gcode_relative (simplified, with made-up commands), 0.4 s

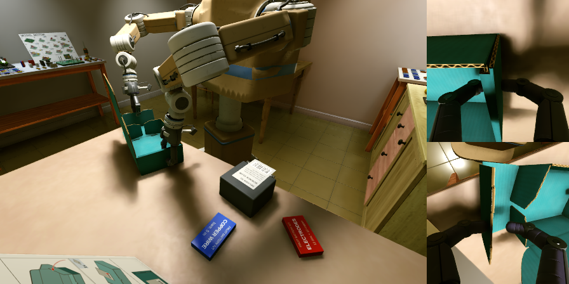R 372 -186 73, 6 40 -91, -4 92 40, 24, tips 0 -22 129, 0 19 130. L 347 120 24, 23 -8 -97, 0 100 -9, 4, tips 0 11 128, 0 -10 131. Base. Camera 485 678 465, -43 -72 -54, -87 50 2

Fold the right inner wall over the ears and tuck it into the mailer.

T1 G91 G1 X0.7 Y-6.9 Z-14.1 A-2.9 B-0.9 C0.0 S21.4
T1 M100 (thumb) 0.0 -1.4 0.6
T1 M100 (index) 0.0 -5.2 0.0
T2 G91 G1 X0.0 Y0.0 Z0.0 A0.0 B0.0 C0.0 S0.4
